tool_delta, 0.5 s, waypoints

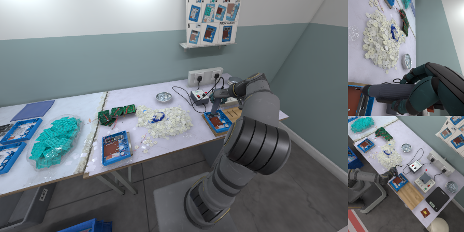R 233 392 500, 15 89 42, -92 -3 39, 31, tips 12 14 105, 21 58 105, 6 58 105. Base. Head -17 45. Camera 574, 0 71 71, 100 0 0

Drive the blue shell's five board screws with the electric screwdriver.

R500502500500500500485t501516497i498492498m499492497 B501500500
